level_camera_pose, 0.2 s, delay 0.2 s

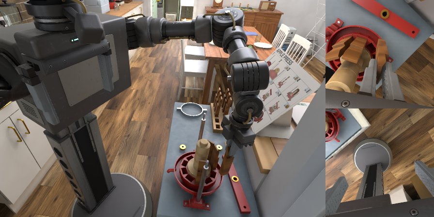R -139 186 278, 0 100 0, -53 0 -85, 110. L 246 507 442, 0 100 0, 30 0 -95, 11. Base. Camera 1502, 1 60 80, 100 -1 0
R465546319500600500447500415110 L562627360500600500530500405011 B500500500

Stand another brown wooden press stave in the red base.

R465546320 L547631357500600500547500411000
